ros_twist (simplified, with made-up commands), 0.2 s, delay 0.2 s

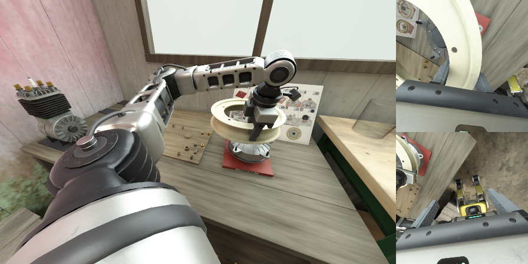R 341 26 488, 0 0 -100, 0 -100 0, 110. L 430 307 195, 13 20 -97, -55 -80 -24, 48. Base. Head 60 35. Camera 85 77 449, 42 71 -57, 86 -51 0

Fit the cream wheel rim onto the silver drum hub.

right_twist: {linear: {x: 0.000, y: 0.000, z: 0.000}, angular: {x: 0.00, y: 0.00, z: 0.00}}
right_gripper: {position: 0.110}
left_twist: {linear: {x: 0.052, y: -0.105, z: 0.003}, angular: {x: 0.00, y: -0.03, z: 0.00}}
left_gripper: {position: 0.039}
cmd_vel: {linear: {x: 0.000, y: 0.000}, angular: {z: 0.00}}
head: {pan: 0.00, tilt: 0.00}
